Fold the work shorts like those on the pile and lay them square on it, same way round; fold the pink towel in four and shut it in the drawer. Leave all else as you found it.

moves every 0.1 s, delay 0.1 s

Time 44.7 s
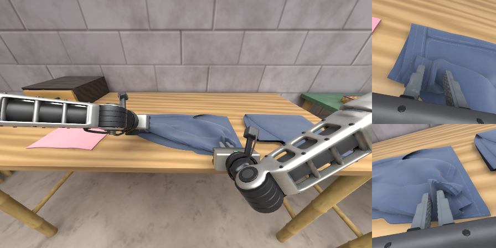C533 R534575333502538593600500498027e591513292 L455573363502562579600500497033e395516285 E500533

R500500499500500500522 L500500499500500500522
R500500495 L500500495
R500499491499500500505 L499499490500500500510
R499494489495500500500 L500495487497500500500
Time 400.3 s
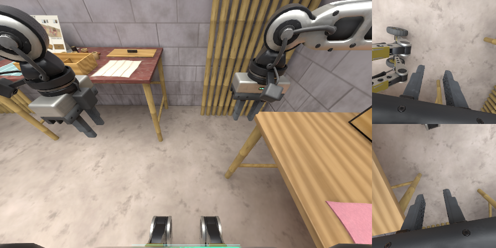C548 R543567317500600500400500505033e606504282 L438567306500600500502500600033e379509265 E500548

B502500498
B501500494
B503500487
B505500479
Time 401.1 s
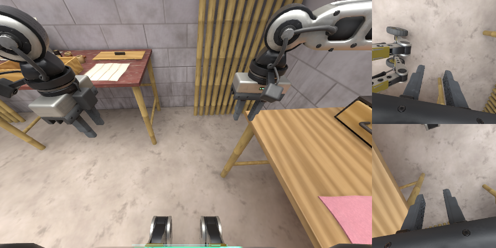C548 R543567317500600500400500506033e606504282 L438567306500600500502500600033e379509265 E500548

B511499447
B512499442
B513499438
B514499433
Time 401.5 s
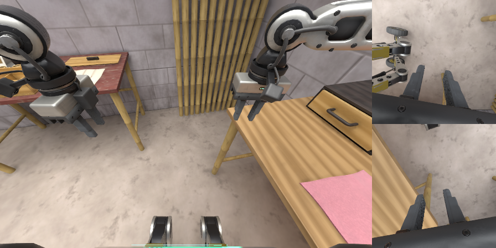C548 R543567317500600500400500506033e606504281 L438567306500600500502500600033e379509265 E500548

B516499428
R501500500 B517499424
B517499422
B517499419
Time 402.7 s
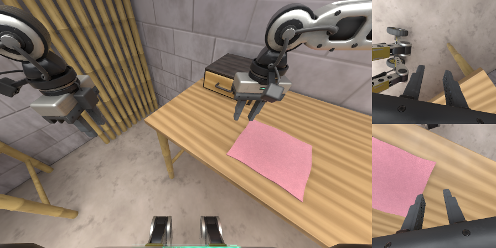C548 R543567317500600500400500506033e606504281 L439567306500600500503500600033e379509265 E500548

B517499420
R500500500 B516499423
B515499427
B515499431
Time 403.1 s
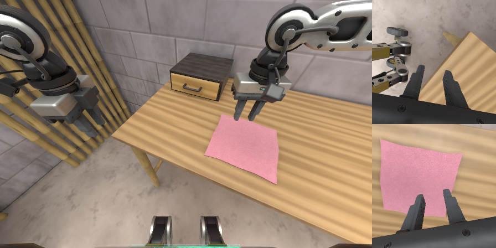C548 R543567317500600500400500506033e606504281 L439567306500600500503500600033e379509265 E500548

B514499435
B513499440
B512500445
B511500451
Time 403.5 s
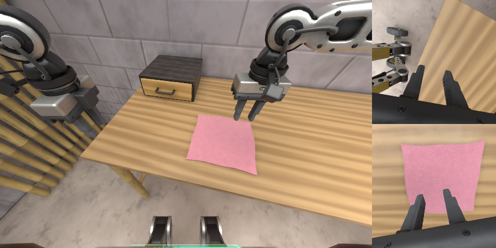C548 R543567317500600500400500506033e606504281 L439567306500600500503500600033e379509265 E500548

R499500500 L499500499 B509500457
B508499463
B506500469
L500500500500499500500 B505500476
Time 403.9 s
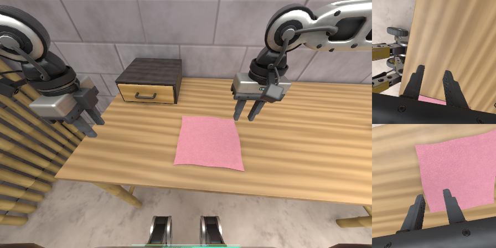C548 R543567317500600500400500506033e606504281 L438567306500600500503500600033e379509265 E500548

R499500500 L499500500 B504500483
R499500501 B502500490
R499500501
hold
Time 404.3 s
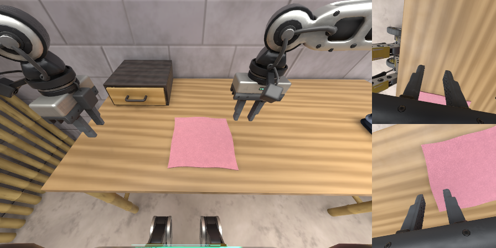C548 R543567317500600500400500506033e606504282 L438567306500600500502500600033e379509265 E500548

hold
L500500500
hold
hold
R500506506500492500500 L508506508
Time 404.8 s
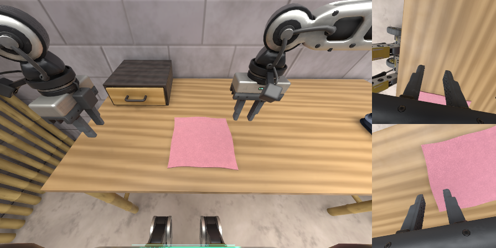C548 R543567317500600500400500506033e606504282 L438567306500600500502500600033e379509265 E500548

R501511512500485501500 L517511517499500500500
R501514516499482501500 L521514521
R501513516499482501500 L520513520
R501513515500482500500 L520513520
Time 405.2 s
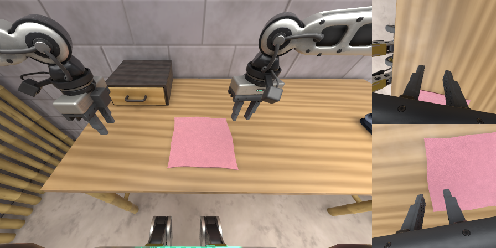C548 R543571321499600499401499489033e605507284 L444571312500600499502501600033e384507273 E500548

R501513515500482500500 L520513521500499500500
R501514515500481501500 L520513520499499500500
R501513515500481501500 L520513520
R501513515500482501500 L520513520
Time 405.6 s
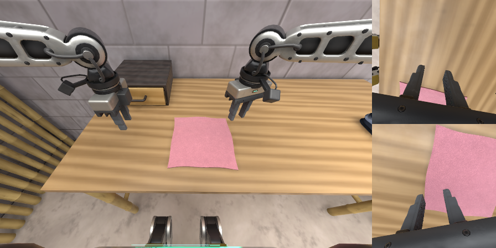C548 R544576327499600498407498462033e603511287 L452576320499600498501502600033e393507284 E500548

R501513515499482501500 L520513520500500499500e523501520
R501513515499482501500 L520513520
R501513515500482500500 L520513520499500500500
R501513515500482500500 L520513520
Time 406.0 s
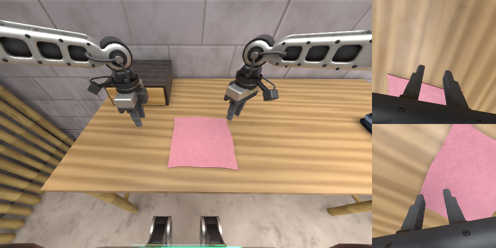C548 R544582334498600496421496439033e600515291 L461582329500600497501503600033e402508292 E500548

R501513514500482501500e492506507 L520513520
R501513514500482501500e492507507 L520513520
R501513515500482501500e492509507 L520513520500500500500
R501514515500482501500e490508508 L520513520499500500500
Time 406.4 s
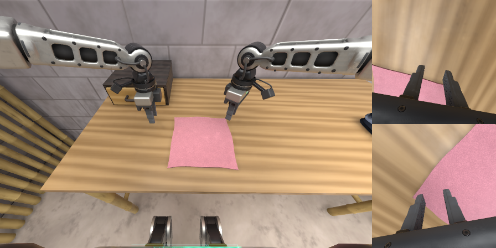C548 R545588340498600496440495420033e597518294 L470588337500600496501504600033e413512300 E500548

R502514515500482501500 L520514520
R501513515500481500500 L520514520500499500500
R501513515500481500500 L520513520500499500500
R501513515499482501500 L520513520
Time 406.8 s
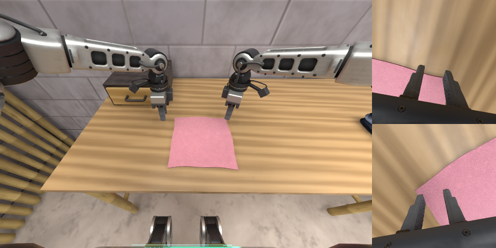C548 R545593347499600495464494407033e593521297 L478593346499600494501506600033e425517305 E500548

R502513515499482501500 L520513520500500499500
R501513515500482501500 L520513520499500500500
R501512514500483500500 L518512518
R501508509500489500500 L512508511500500500500
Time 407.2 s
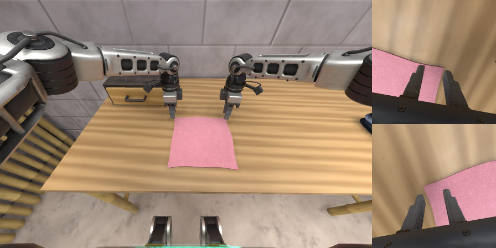C548 R546599353499600493490493401033e588526300 L487599354500600493500507600033e438525308 E500548

hold
hold
hold
hold
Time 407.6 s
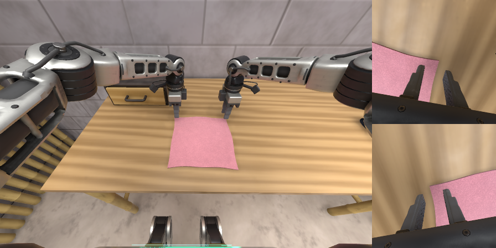C548 R546601355500600493500493400033e585528301 L490601357500600493500507600033e444527309 E500548

hold
R500506498 L499506500
R499512496 L498513500
R499515496 L498516500
R500513498 L499513500
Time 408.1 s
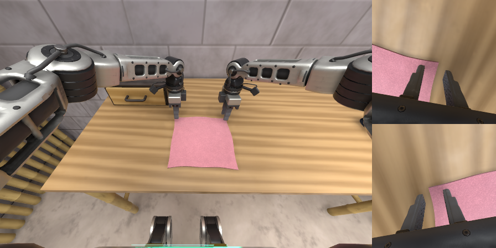C548 R546603354500600493500493400033e586529301 L490603357500600493500507600033e444529309 E500548

R500510500 L500510500
R500507500500500500497 L501507499500500500496
R500504499 L500504499
R500503498500500500495 L500502498500500500496
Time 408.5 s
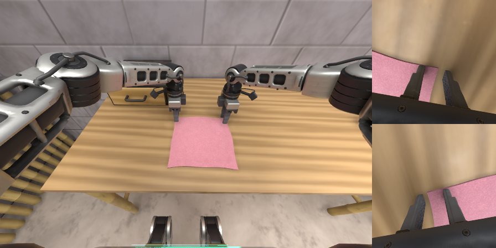C548 R546608354500600493500493400030e585531301 L489608357500600493500507600030e444531309 E500548

R500503498499500500500 L500502498499500500500
R500503498498500500496 L500502498498500500496
R500503497 L500502497
R500503497499500500496 L500502497498500500495
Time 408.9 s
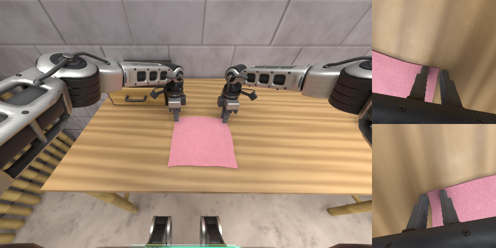C548 R546608354500600492500492400021e585531302 L489608356500600492500508600021e444532309 E500548

R500503496498500500500 L500502497
R500503496497500500494 L500502497498500500496
R500503496497500500500 L500502497497500500500
R501503497498500500495 L500502497497500500496
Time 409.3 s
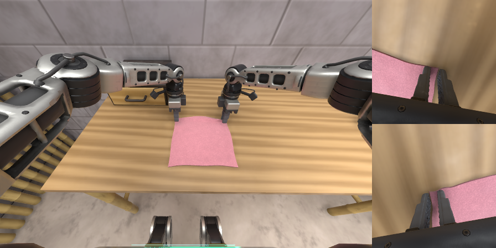C548 R546608352500599489500489401014e585531302 L489608355500599490500510599014e444532309 E500548

R501503497498500500500 L500502497
R501503496498500500496 L500502496498500501496
R501503496 L499502496
R501503497 L500503497
